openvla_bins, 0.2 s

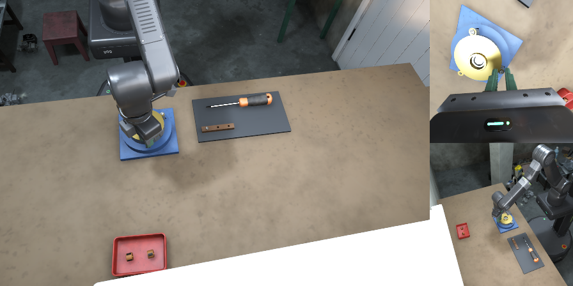R -179 -9 767, -5 47 88, 67 67 -32, 15. Base. Camera 750, 6 -47 -88

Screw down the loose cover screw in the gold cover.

128 128 128 134 84 46 36 128 128 128
